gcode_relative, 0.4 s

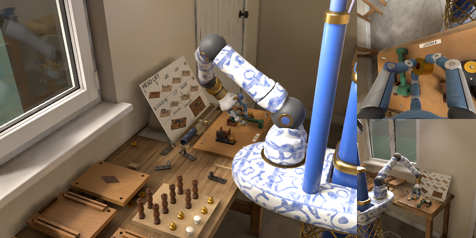R 301 -280 91, -61 -26 -75, 50 61 -61, 25, tips 0 -8 144, 25 15 146, -23 8 146. Base. Camera -153 1141 893, 43 -77 -47, -88 -46 -5

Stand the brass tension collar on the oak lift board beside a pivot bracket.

G91 G1 X26.6 Y22.3 Z4.8 A20.6 B-13.3 C9.1 S9.9
